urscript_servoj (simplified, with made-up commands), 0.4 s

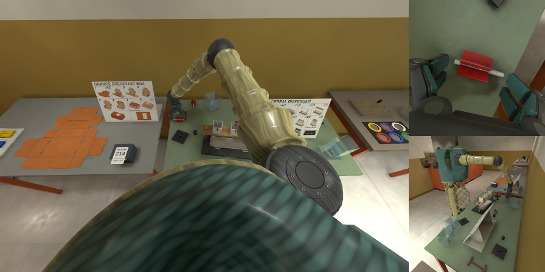R joints 93 25 34 71 -61 -42 66, 842 -283 766, -2 0 -100, 57 82 -1, 102. Torso joints 806. Base. Head -34 57. Camera 108 -41 1641, 45 -30 -84, -56 -83 0
servoj([1.6259, 0.4428, 0.5924, 1.2449, -1.0646, -0.7259, 1.1465])
rq_move(22)
set_torso([0.806])
set_base([0.000, 0.000, 0.0000])
set_head([-0.5990, 0.9989])

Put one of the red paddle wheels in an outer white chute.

servoj([1.6201, 0.4394, 0.5888, 1.2404, -1.0645, -0.7167, 1.1474])
set_torso([0.805])
set_base([0.000, 0.000, -0.0003])
set_head([-0.5971, 0.9989])
